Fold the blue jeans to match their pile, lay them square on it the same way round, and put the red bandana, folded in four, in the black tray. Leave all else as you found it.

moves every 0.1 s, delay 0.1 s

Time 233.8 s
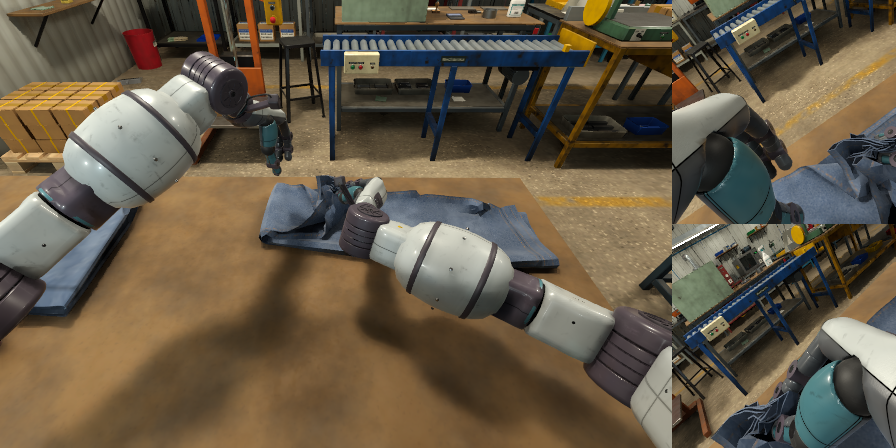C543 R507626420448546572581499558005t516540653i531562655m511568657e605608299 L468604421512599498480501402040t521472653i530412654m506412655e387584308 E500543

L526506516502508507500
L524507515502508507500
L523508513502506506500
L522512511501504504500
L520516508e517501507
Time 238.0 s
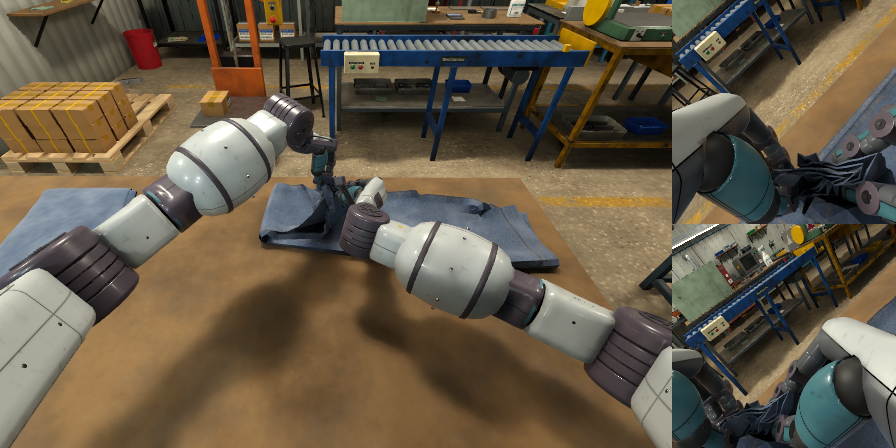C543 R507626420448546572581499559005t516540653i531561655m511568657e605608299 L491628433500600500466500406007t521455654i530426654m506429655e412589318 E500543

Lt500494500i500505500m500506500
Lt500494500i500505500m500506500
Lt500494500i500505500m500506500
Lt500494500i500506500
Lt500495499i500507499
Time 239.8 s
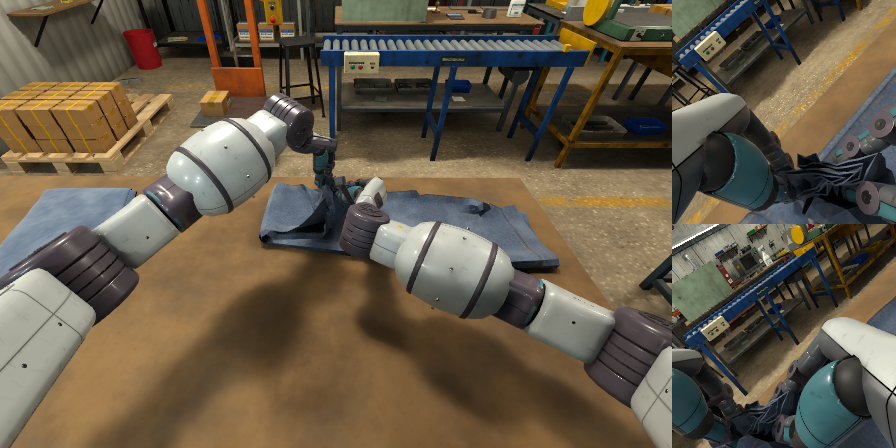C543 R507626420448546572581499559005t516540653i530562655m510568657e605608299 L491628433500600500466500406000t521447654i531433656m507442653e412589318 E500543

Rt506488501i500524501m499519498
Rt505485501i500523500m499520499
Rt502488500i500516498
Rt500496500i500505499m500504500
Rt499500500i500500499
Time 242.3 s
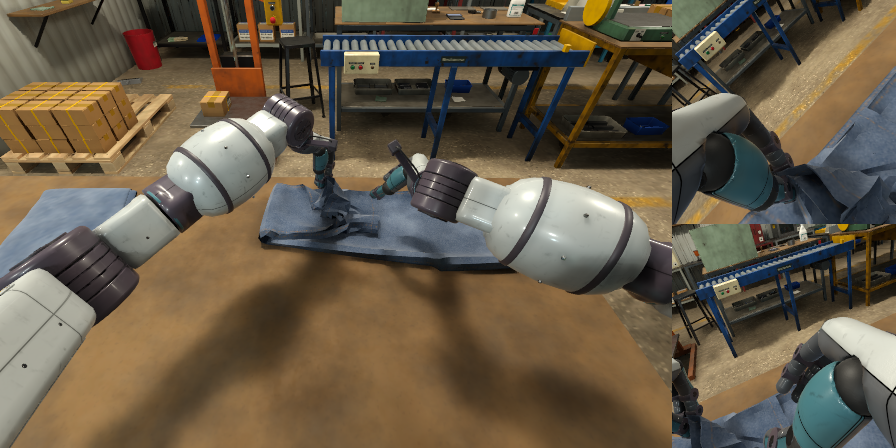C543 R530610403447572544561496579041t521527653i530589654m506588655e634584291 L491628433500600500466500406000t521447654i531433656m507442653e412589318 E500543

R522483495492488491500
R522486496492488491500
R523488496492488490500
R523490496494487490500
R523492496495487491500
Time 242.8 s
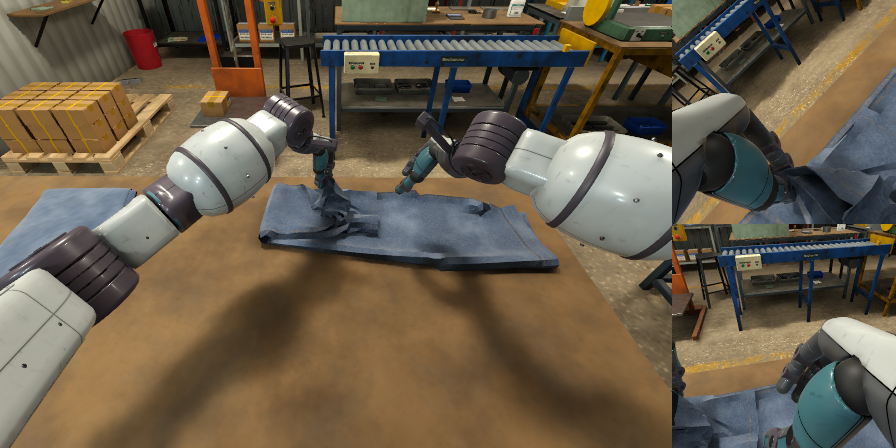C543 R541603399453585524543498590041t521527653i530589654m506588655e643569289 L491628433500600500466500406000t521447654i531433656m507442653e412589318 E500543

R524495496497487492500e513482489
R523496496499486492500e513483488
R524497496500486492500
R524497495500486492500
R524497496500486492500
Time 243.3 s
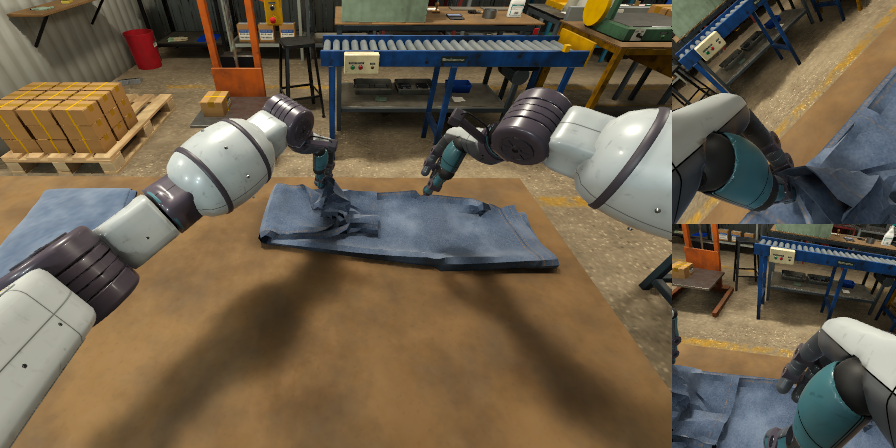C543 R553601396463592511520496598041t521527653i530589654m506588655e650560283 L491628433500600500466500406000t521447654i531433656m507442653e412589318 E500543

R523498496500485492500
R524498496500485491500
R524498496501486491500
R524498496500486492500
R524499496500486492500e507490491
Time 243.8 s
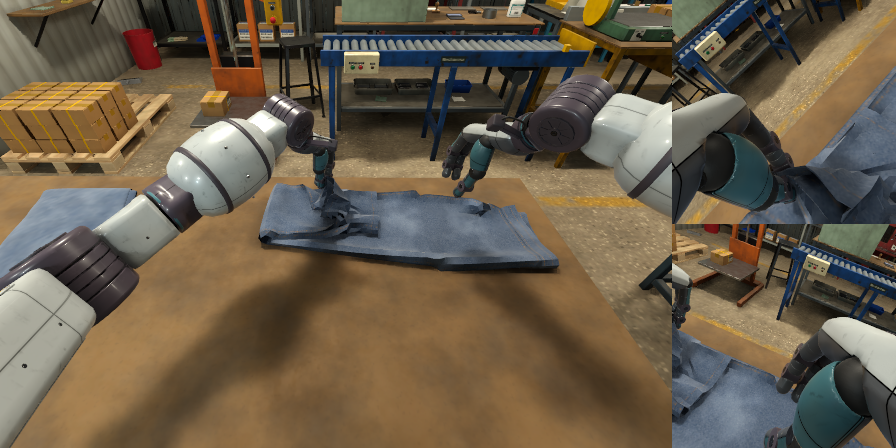C543 R566601394475597504494494600041t521527653i530589654m506588655e654556277 L491628433500600501466500406000t521447654i531433656m507442653e412589318 E500543

R525498497500486492500
R525498497500486492500
R524499497500486492500
R525499498500486492500
R523499498500486492500
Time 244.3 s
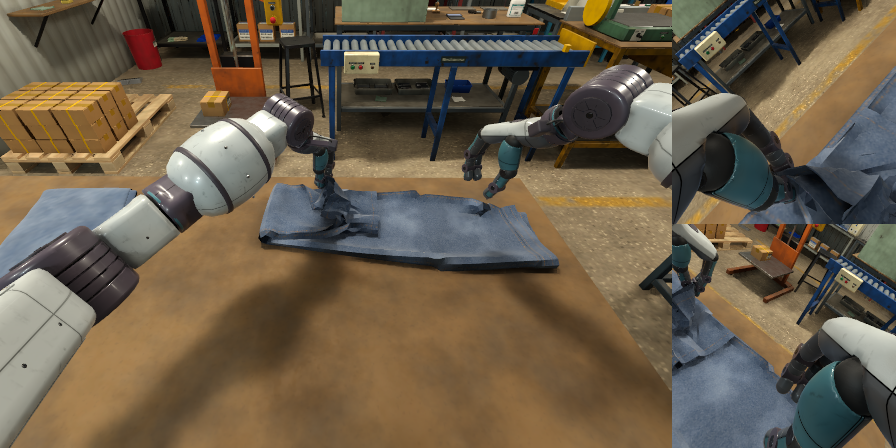C543 R579600392489599501469496595041t521527653i530589654m506588655e657552273 L491628433500600501466500406000t521447654i531433656m507442653e412589318 E500543

R522499498500488493500
R517500498500490494500
R513500499500493496500
R507500500500496498500
hold
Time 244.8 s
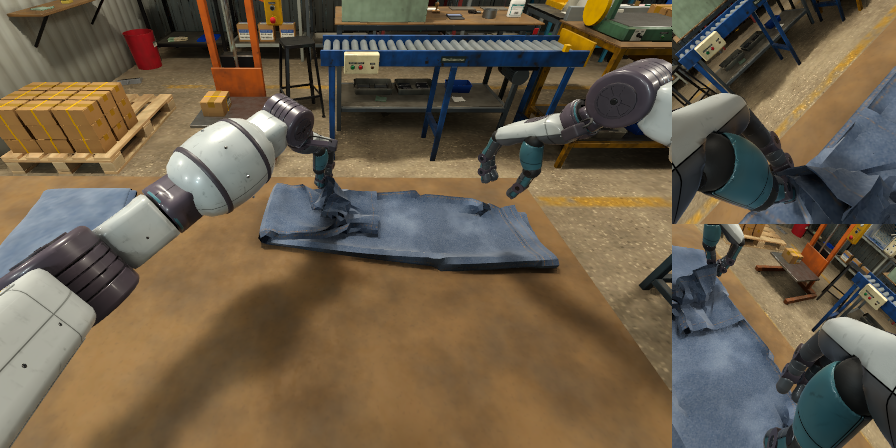C543 R588600391499600500452499588041t521527653i530589654m506588655e659551271 L491628433500600501466500406000t521447654i531433656m507442653e412589318 E500543

hold
hold
L502499501500502500500
L505497502500505500500
L509496503500508500500
L512496504500510500500
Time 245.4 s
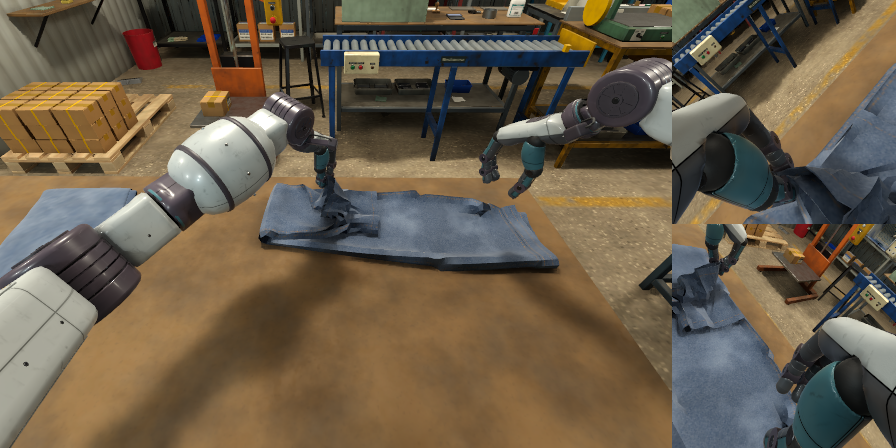C543 R588600391499600500452500588041t521527653i530589654m506588655e659551271 L492628434500600501461500408000t521447654i531433656m507442653e413588318 E500543

L514497504499511500500
L515496504499512500500
L516497504500512500500
L517499503500513499500
L516501502500512499500
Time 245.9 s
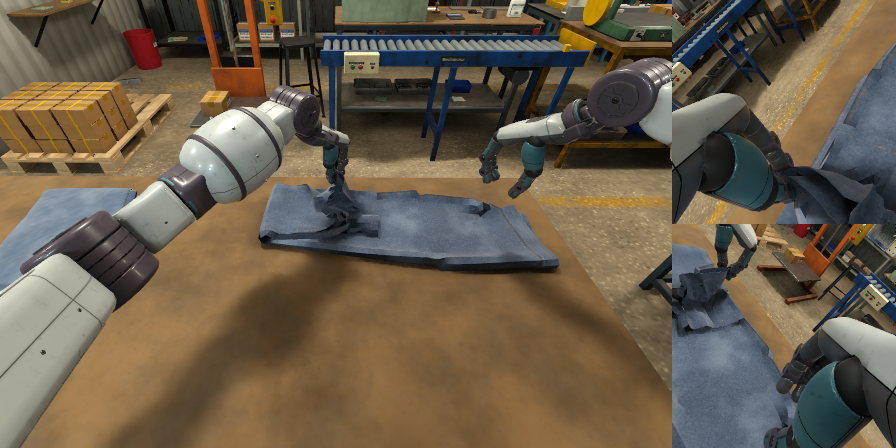C543 R588600391499600500452500588041t521527653i530589654m506588655e659551271 L499626436500600500444500417000t521447654i531433656m507442653e419585322 E500543

L517502502500512499500e514493506
L518504502500511500500
L517505501500511500500
L518508500500511500500
L518510501500511500500
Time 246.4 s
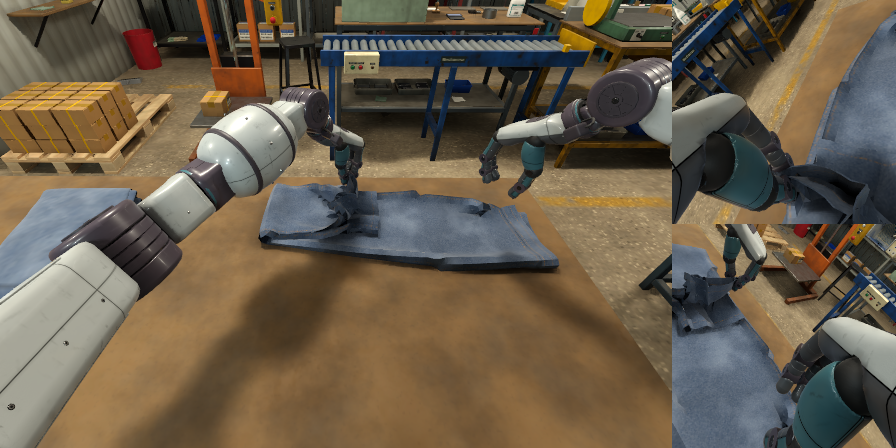C543 R588600391499600500452500588041t521527653i530589654m506588655e659551271 L508628436500600500428500431000t521447654i531433656m507442653e428582325 E500543

L518510501500511500500
L516510501500510500500
L513509500500508500500
L511507499500505499500
L505504500501503500500
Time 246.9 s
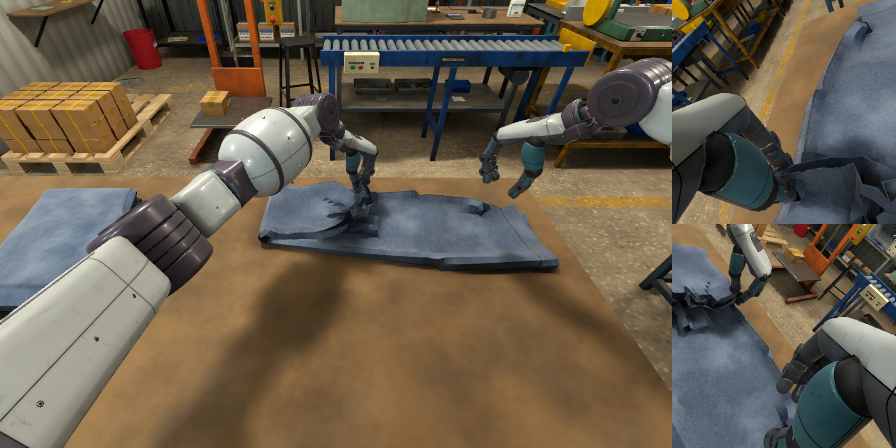C543 R588600391499600500452500588041t521527653i530589654m506588655e659551271 L516633437500600499417499444000t521447654i531433656m507442653e438582326 E500543

hold
L500500500500500500500
hold
hold
hold
L504502498
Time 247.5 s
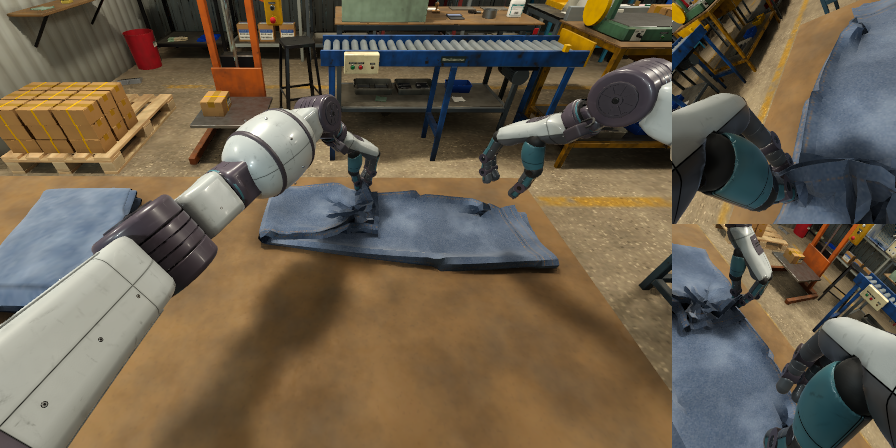C543 R588600391499600500452500588041t521527653i530589654m506588655e659551271 L517634437500600500416500445000t521447654i531433656m507442653e440582326 E500543

L508504496
L511505494500501500500
L510504495
L507502497
L503501499
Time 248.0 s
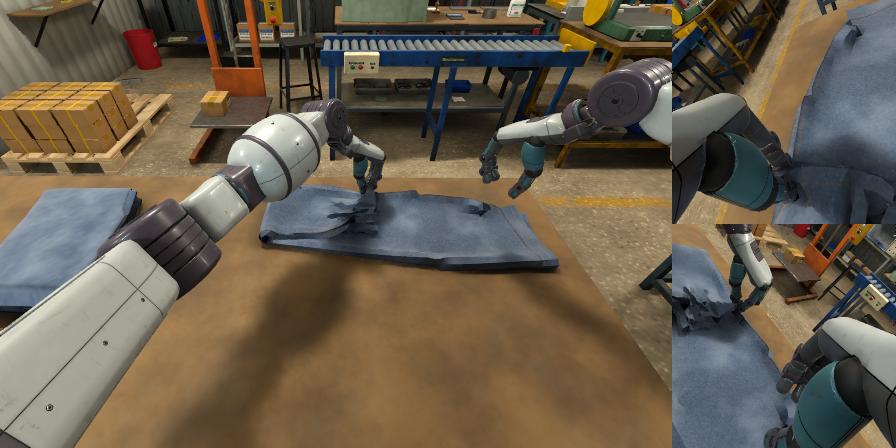C543 R588600391499600500452500588041t521527653i530589654m506588655e659551271 L521635435500600500416500446000t521447654i531433656m507442653e441583326 E500543

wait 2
L501500500t505466484i497522490m499507496
L502500501t502490494i498504496m499492500
L503499501t500516500i498484500m499478503
L504499501t500523500i497478500m499466504
L504499501t502528501i497476499m500475501
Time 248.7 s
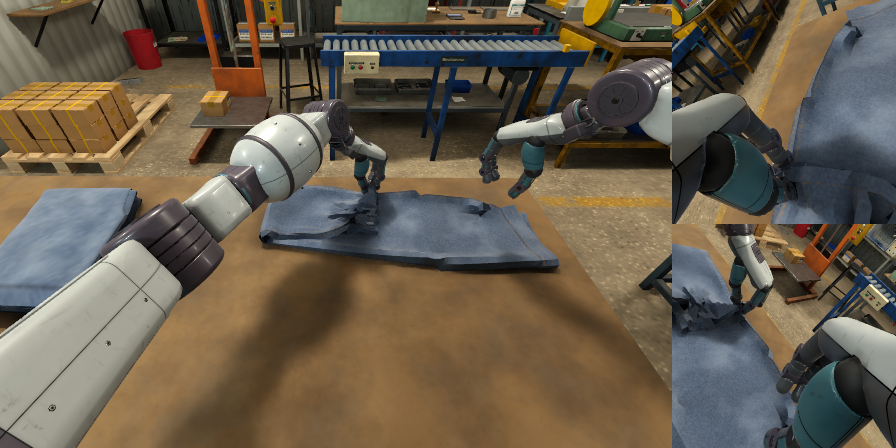C543 R588600391499600500452500588041t521527653i530589654m506588655e659551271 L522635435500600500416500446000t520447652i532429655m506435653e442583326 E500543

L503500501t500520500i499487499m500487499
L503500501t500510500i499496500
L503500501t499503500
L503499501
L503499501i500501500
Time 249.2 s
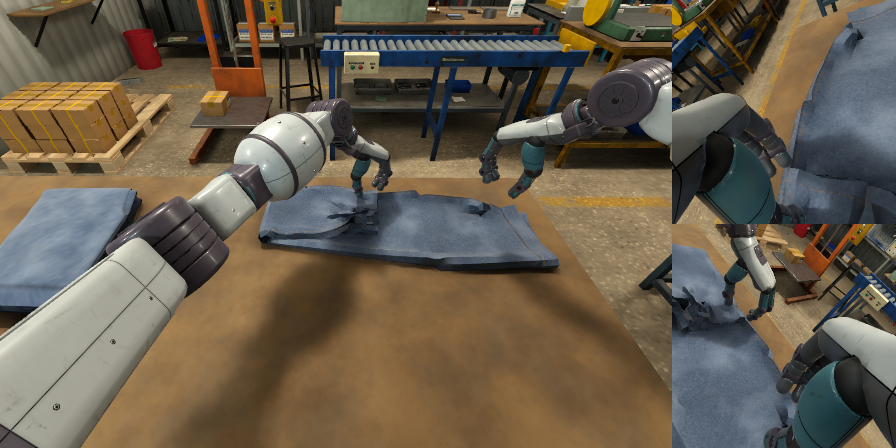C543 R588600391499600500452500588041t521527653i530589654m506588655e659551271 L524635435500600500416500446046t522475653i530408655m506409655e445582326 E500543

hold
hold
hold
R504500500500497499500t500498500i500502500m500502500 L502493500
R509501501500494499500t500495500i500505500m500506500 L504486499
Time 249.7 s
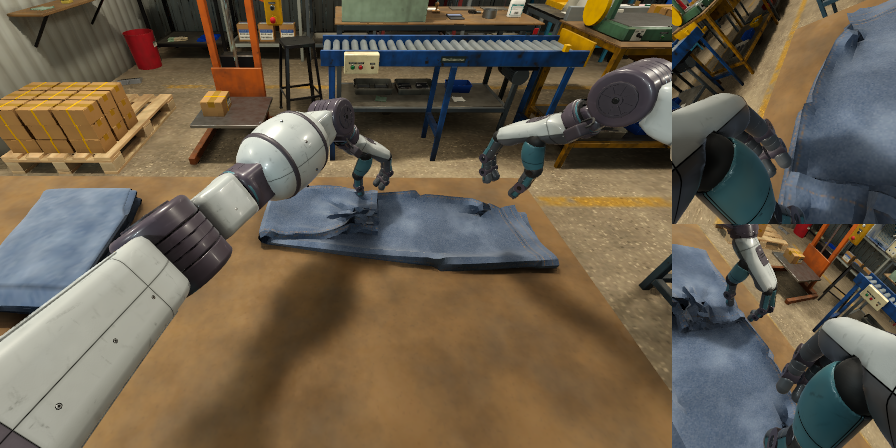C543 R588600391499600500452500587041t521527653i530589654m506588655e659551271 L525635435500600500416500446045t521475653i530409655m506409655e445582327 E500543

R515503501500491500500t500491500i500509500m500509500 L506477498
R518505501500488500500t500489500i500510500m500511500e501499498 L505473497
R519505501500486500500t500488500i500511500m500511500 L504471496
R519505502500485500500t500488500i500511500m500511500 L501472495500499499500
R518506502499486500500t500488500i500511500m500511500 L496476493498495498500e482496501
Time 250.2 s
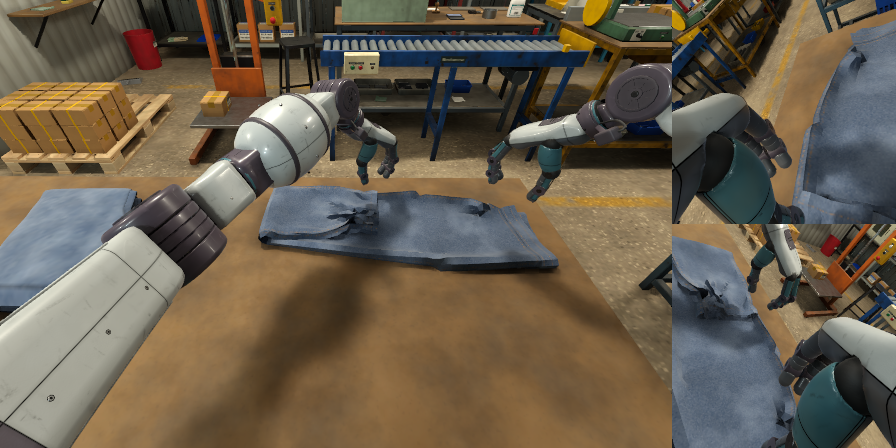C543 R596602392500600501435500576068t521514653i530602654m506602655e659551270 L527623434500600500416500446045t521475653i530409655m506409655e444579328 E500543

R517507502499488500500t500489500i500511500m500511500 L491478493497490496500e475499499
R515507501499489500500t500492500i500509500m500508500 L482479490496488495500
R515506501500489500500t500495500i500505500m500505500 L474479487496488495500
R515506501500489499500 L466480484495488495500
R514507501500489499500 L461482483495488495500
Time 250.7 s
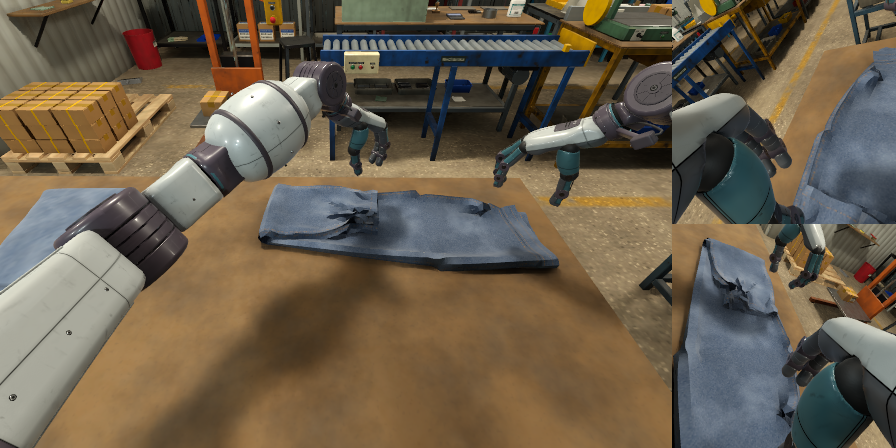C543 R605605393500600500421500561094t521501653i530615655m506615655e658553272 L519611429507600496427503432045t521475653i530409655m506409655e430579326 E500543

R513508501499489500500 L455484482495488495500
R513508501499489500500 L451484480495488495500
R513507501500489500500 L449487479495488495500e449506479
R511507501500489500500 L448487478495488495500
R510508500500489500500 L448490478495488495500
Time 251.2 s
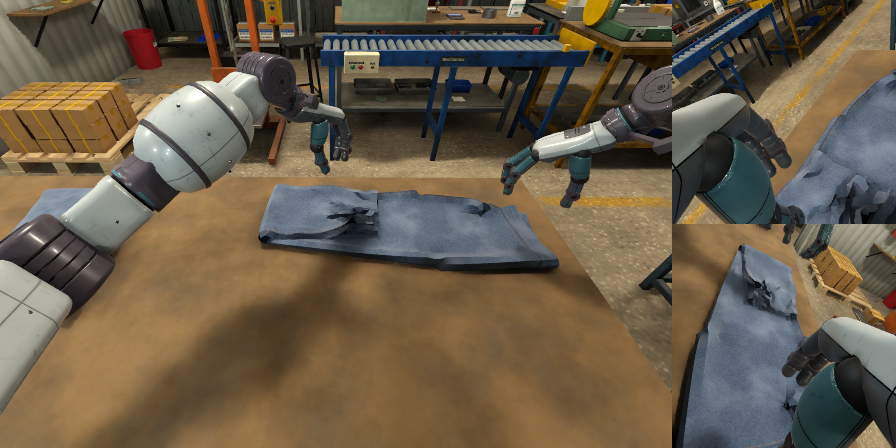C543 R612609393500600501410500544095t521500653i530615655m506616655e656556275 L496603419517598492444503417045t521475653i530409655m506409655e406584318 E500543

R509508500499489499500 L449492479495488495500
R509508501499489499500e493500511 L451496480495488495500
R507508502499490500500 L454498481495488495500
R507508501500492500500 L456501481496489494500e462505470
R506507500500494500500 L458500481498489493500
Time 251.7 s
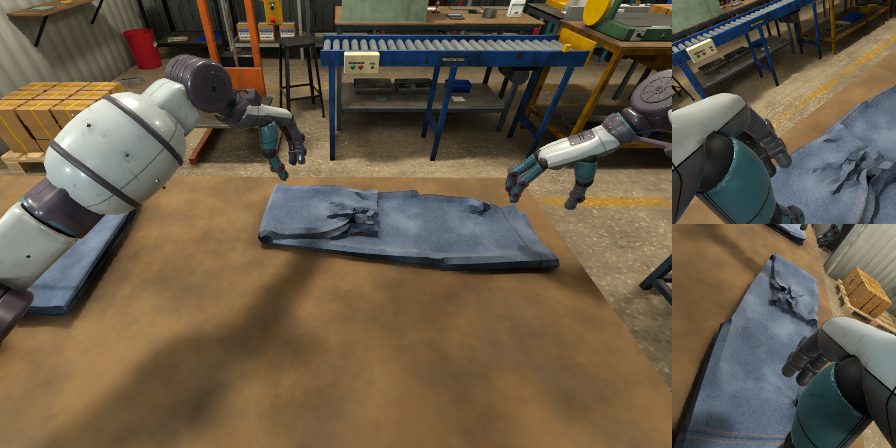C543 R616612394500600500404500526095t521500653i530615655m506616655e652557280 L472600408528595490463501407045t521475653i530409655m506409655e384587304 E500543

R505507500500495499500 L458500480499489492500
R505508500500496499500 L459501480499489492500
R505508500500496500500 L458502481499489492500
R505508500499496500500 L458502481499488493500
R505508501499495500500 L459502480499488493500
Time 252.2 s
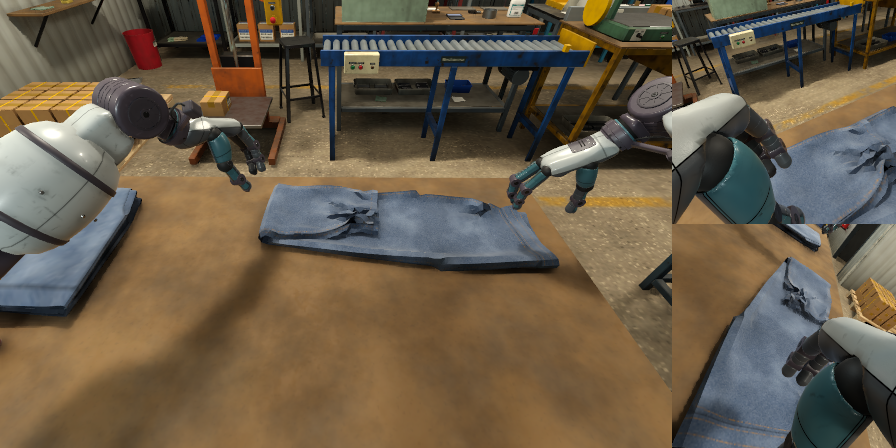C543 R619616394500600501402500518095t521500653i530615655m506616655e650559283 L451600398543590496483504402045t521475653i530409655m506409655e365590286 E500543

R504508501500495499500 L459502480499489492500
R504508500500496500500 L458504480499489492500e469493456
R504508500500496500500 L458504480499489492500
R504508500500496500500 L458504480499489492500
R503509500500495499500 L458505480499489492500
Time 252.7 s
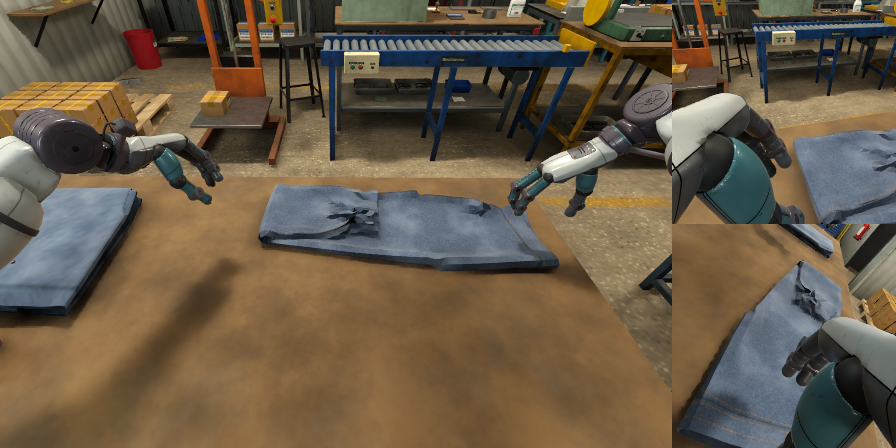C543 R621620394500600500401500510095t521500653i530615655m506616655e648560285 L431601389554584505504504400045t521475653i530409655m506409655e350588264 E500543

R502509500500495499500 L458506480500488492500
R501508500500495500500 L458507480500488493500
R502507500500496500500 L460507480499489493500
R502507501500497500500 L463506482499491493500e480468463
R501506500499497500500 L471506485499493494500
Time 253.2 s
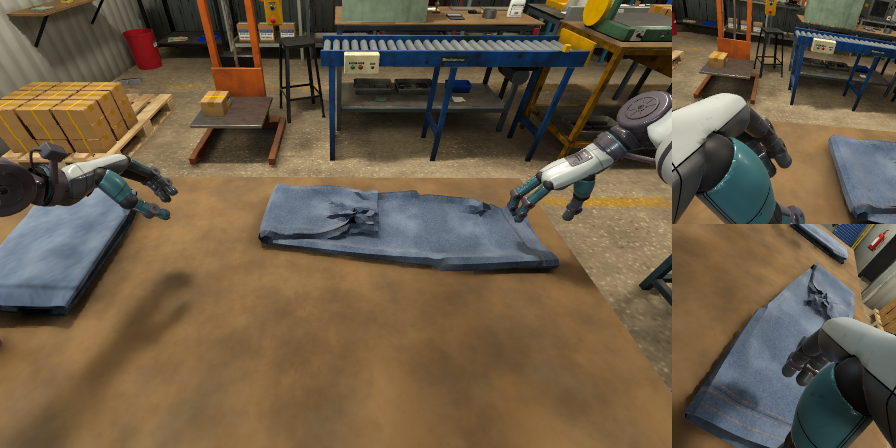C543 R622624394500600501400500502095t521500653i530615655m506616655e646562288 L410603379563576517524502403045t521475653i530409655m506409655e337579241 E500543

R500505500 L479505490500494496500
R500502501500499499500 L489502495
L495501498
hold
R500500500
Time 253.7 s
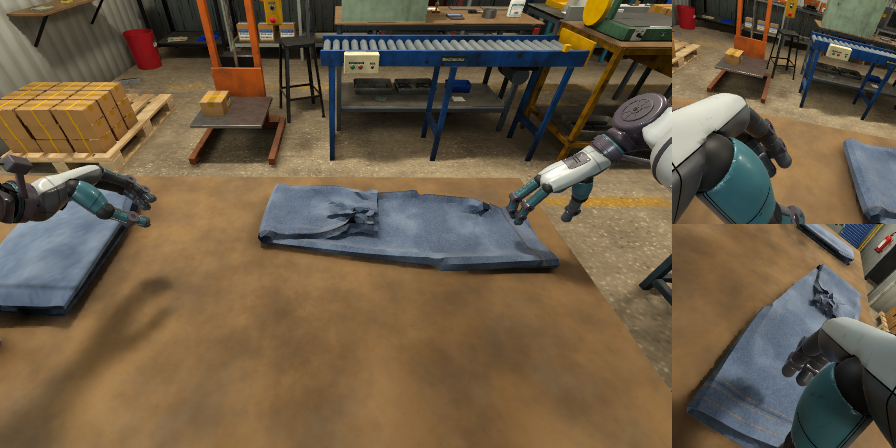C543 R622626394501600500400501500095t521500653i530615655m506616655e645563289 L403605375565573521530500405045t521475653i530409655m506409655e332568231 E500543

hold
R499502501500500501500t500503500i500496500m500497500
R499505502500500502500t500504500i500495500m500495500
R498509504500500503500t500504500i500495500
R498513505500500503500t500504500i500496500m500495500
R498517505500500504500t500504500e491506509
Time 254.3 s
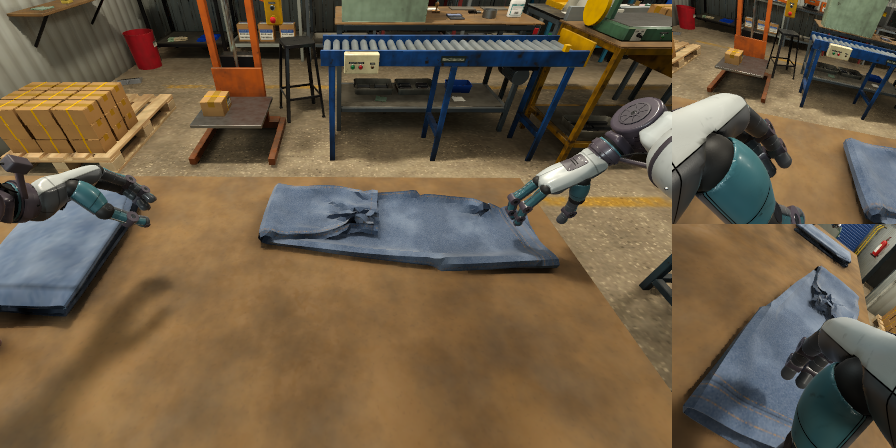C543 R622628395498600500400498500087t521504653i530610655m506611655e643564290 L403605375565573521530500405045t521475653i530409655m506409655e332568231 E500543

R498519504500499504500t500508500i500495500
R499518502500500503500t500501500i500499500
R499518500t500502500i500498500m500499500
R500515500500500501500t500498500i500502500
R500512500i500501500
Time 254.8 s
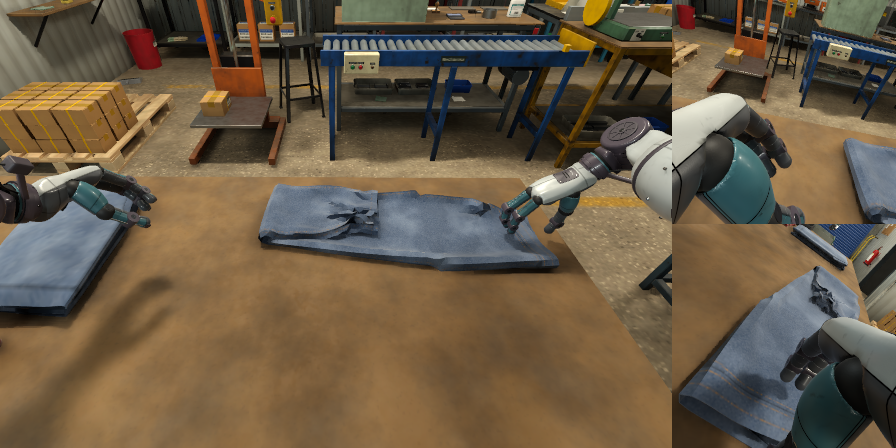C543 R621637396493600500400493499079t521509653i530607655m506608655e639568293 L403605375565573521530500405045t521475653i530409655m506409655e332569231 E500543

R500508500t500499500
hold
hold
R500500500
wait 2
R500501500
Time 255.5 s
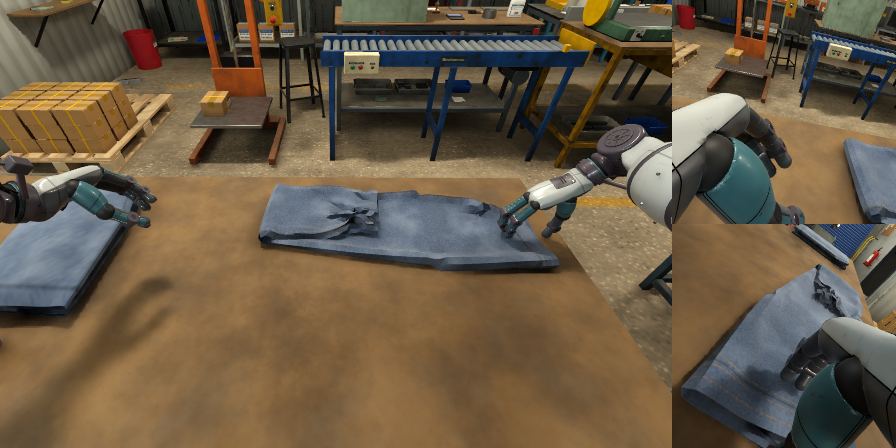C543 R621640397492600500400492499080t521508653i530608655m506608655e638570294 L403605375565573521530500405045t521475653i530409655m506409655e332569232 E500543

R500503500
R499504500
R499504500
R500504500
R500504500
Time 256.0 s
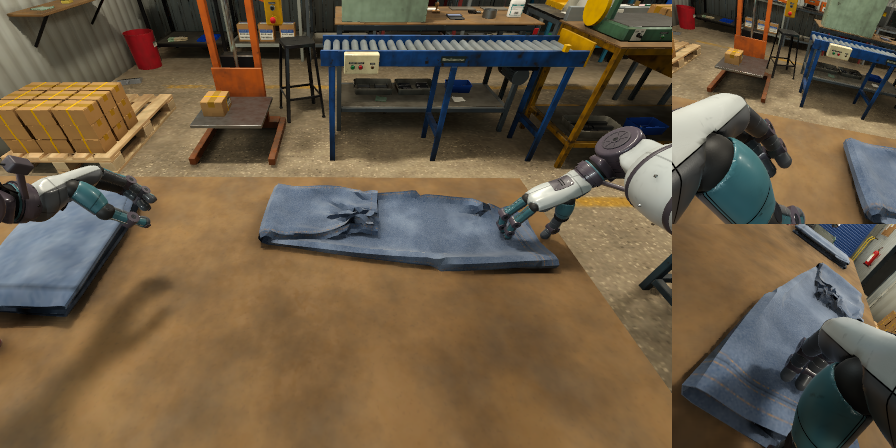C543 R620642397492600500400492499080t521508653i530608655m506608655e638571294 L403605375565573521530500405045t521475653i530409655m506409655e332569231 E500543

R500505500
hold
hold
Rm500501500 L501501501
hold
hold
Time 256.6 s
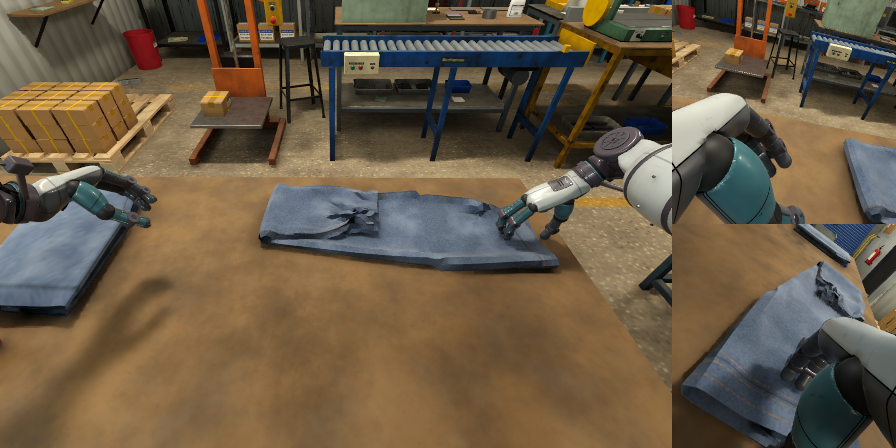C543 R621642397493600500400493499080t521508653i530608655m506608655e638571295 L403605375565573521530500405045t521475653i530409655m506409655e333569232 E500543

hold
Rt500503500i500496500m500496500
Rt500505500i500495500m500495500
Ri500495500m500495500
Rt500505500i500495500m500495500
Rt500505500i500495500m500495500
Rt500505500i500495500m500495500
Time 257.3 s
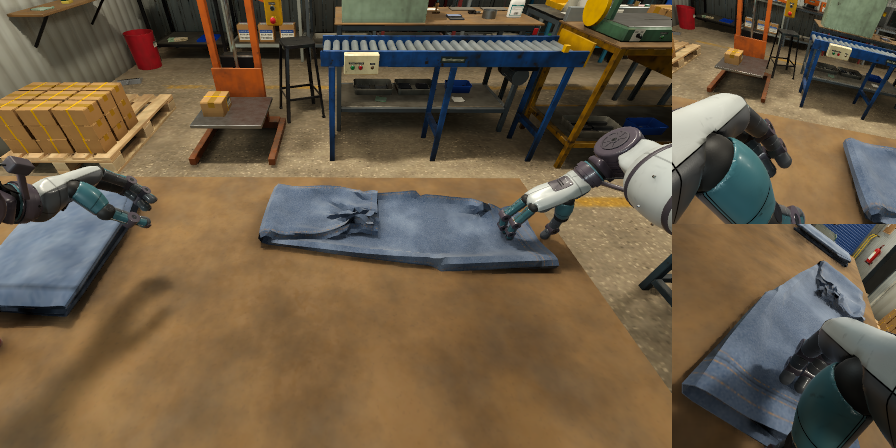C543 R621642397493600500400493499073t521509653i530602655m506603655e638571294 L403605375565573521530500405045t521475653i530409655m506409655e333569232 E500543

Ri500495500m500495500
Rt500506500i500495500m500495500
Ri500495500m500494500
Rt500506500i500495500m500494500
Rt500506500i500495500m500494499
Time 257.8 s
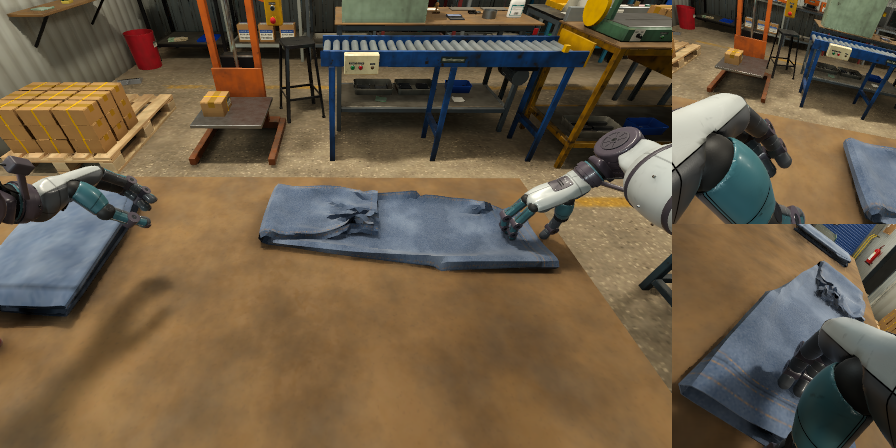C543 R621642397493600500400493499065t521511653i530595655m506597655e638571294 L403605375565573521530500405045t521475653i530409655m506409655e333569232 E500543

Rt500506500i500495500m500494499
Rt500506500i500495500m500494499
Rt500506500i500495500
Rt500507500i500494500m500495500
Ri500494500m500495500
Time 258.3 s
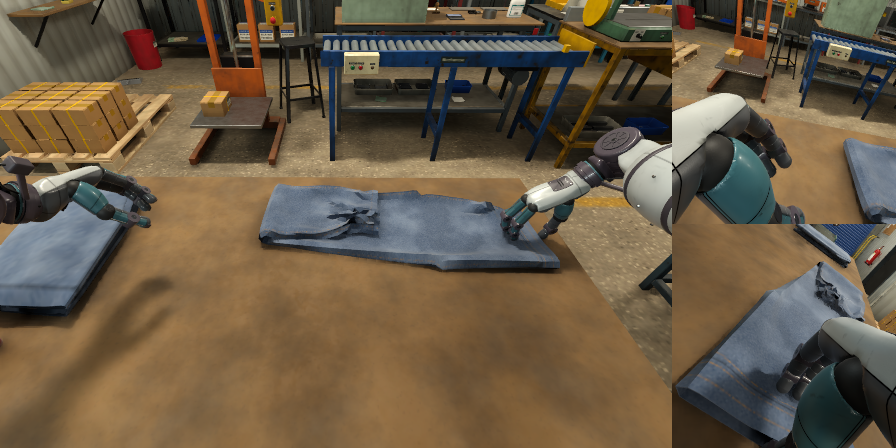C543 R621642397493600500400493499056t521514653i529589655m506592655e638571295 L403605375565573521530500405045t521475653i530409655m506409655e333569232 E500543

Rt500507500i500494500m500495500
Rt500506500i500493499m500494499
R501505500t500506500i500492499m500494499
Rt500506500i500492499m500494499
Rt500507500m500494500
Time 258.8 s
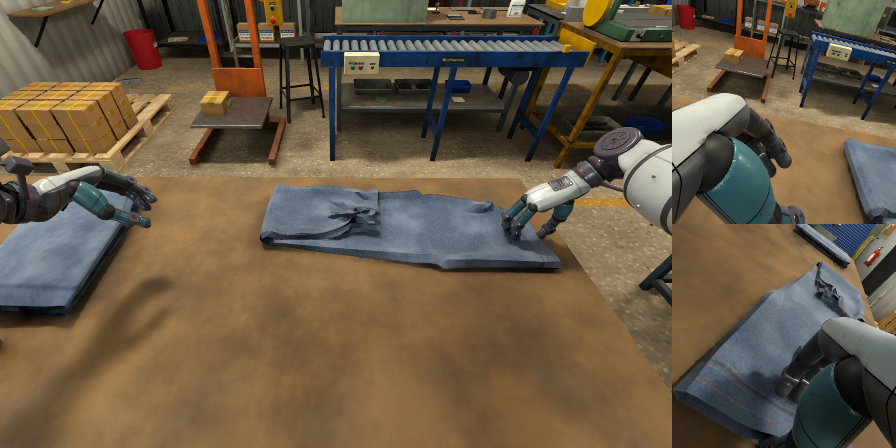C543 R620642397493600500400493499047t521518653i530583655m506587655e638571295 L403605375565573521530500405045t521475653i530409655m506409655e333569232 E500543

Ri500499500m500495500
Rt500507500m500494500
Rt500507500m500493499
Rt500507500m500498499
Rt500508500
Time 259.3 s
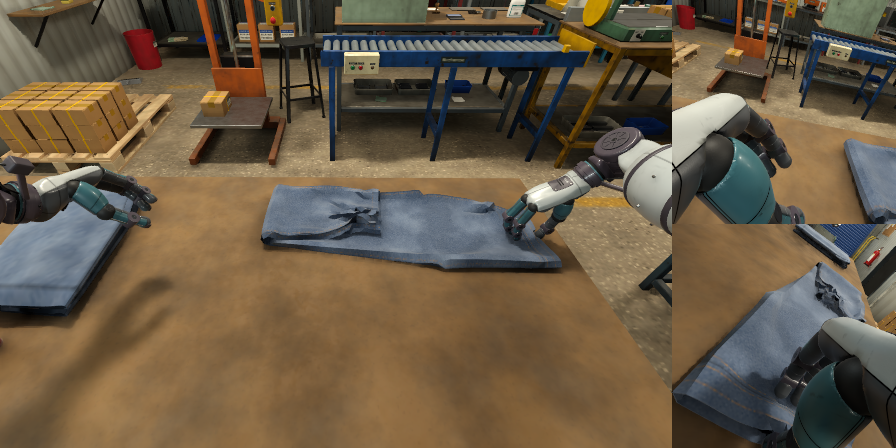C543 R620642397493600500400493499040t521522654i529582655m506584656e638571295 L403605375565573521530500405045t521475653i530409655m506409655e333569232 E500543

Rt500508500
Rt500508499
R500504500t501509499
Rt501509499
Rm500498499
R501505499t500506500
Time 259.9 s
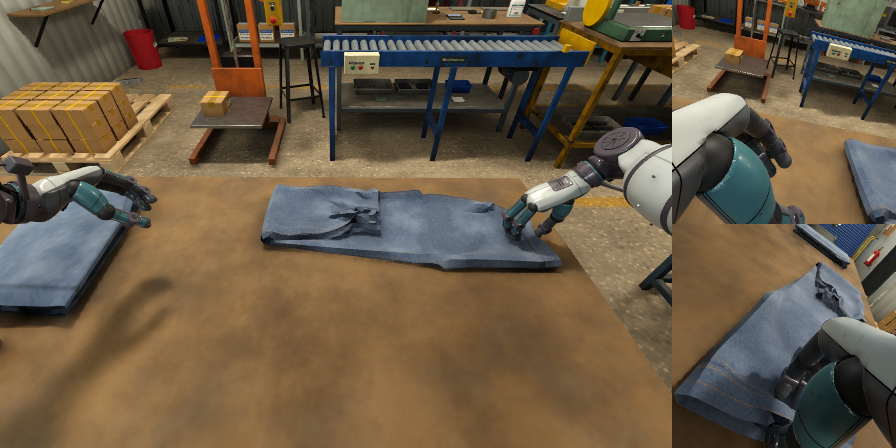C543 R620642397492600500400492499033t521530653i529583655m506586655e637571295 L403605375565573521530500405045t521475653i530409655m506409655e333569232 E500543

hold
Rt500506500m500499500
Rt500507499
R500505500
Rt500507499
hold
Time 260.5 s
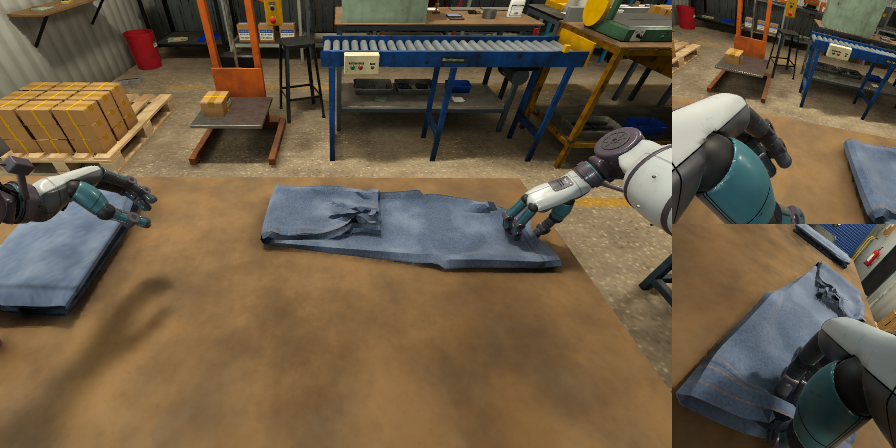C543 R620642397492600500400492499030t521534654i529583655m506586655e638571295 L403605375565573521530500405045t521475653i530409655m506409655e333569232 E500543

hold
Rt500505499
hold
hold
Rt501505500
hold
hold
Rt500506499
Rt500507499
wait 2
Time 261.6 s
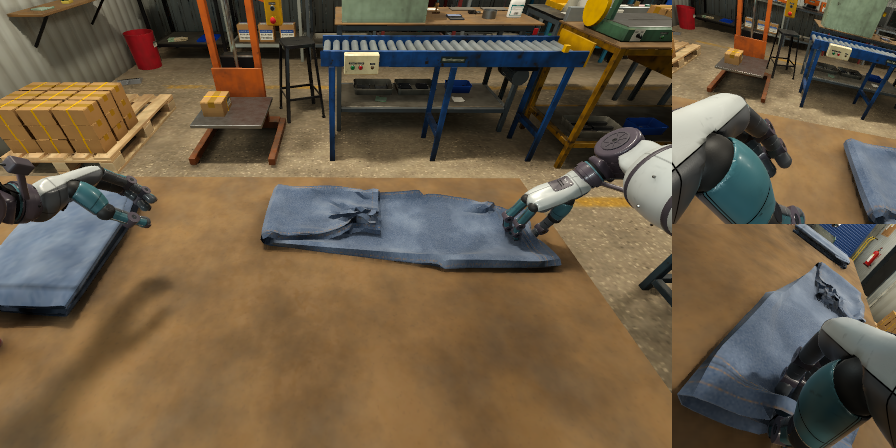C543 R620642397492600500400492499025t521540654i529583655m506586655e637571295 L403605375565573521530500405045t521475653i530409655m506409655e333569232 E500543

Rt501506499
Rt502513496i500489497m500494498
R500505500t503526490i500480494m500489496
Rt505535484i500474491m501486495
Rt504529486
Rt503523489
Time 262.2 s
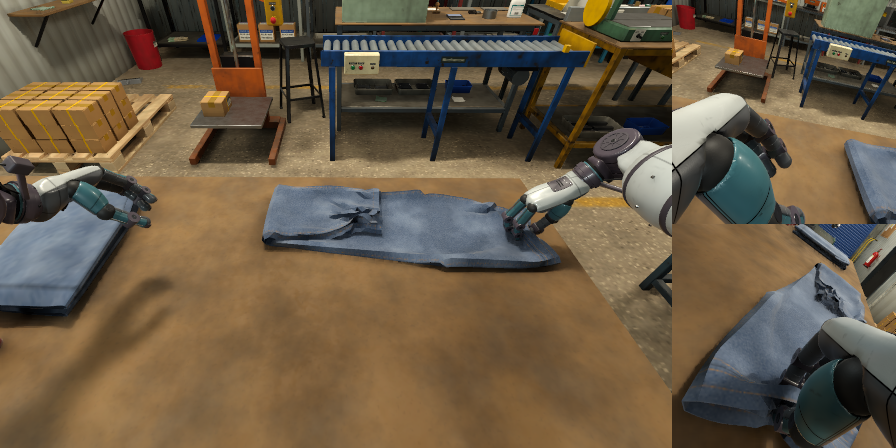C543 R620642397492600500400492499004t523554650i530577654m506579652e637571295 L403605375565573521530500405045t521475653i530409655m506409655e333569232 E500543

Rt503523489i499479492
Rm500493498
Rt503523489i499478492m500492498
hold
Rt503524488m500492497
R502504499i499477491m500492497
R502499499
R501492499
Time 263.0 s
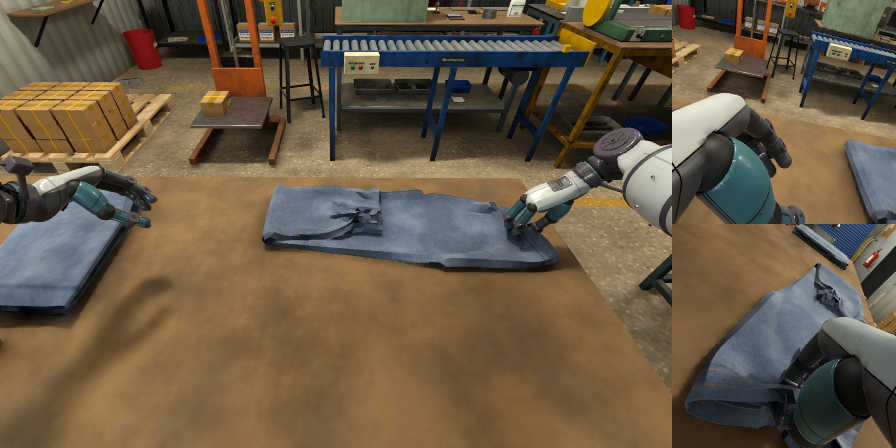C543 R620642397492600500400492499002t522555649i529577654m506577653e637571295 L403605375565573521530500405045t521475653i530409655m506409655e333569232 E500543

R499483499
R496476499500500501500
R494470499
R492468500499500502500
R490468501499500502500e504488499
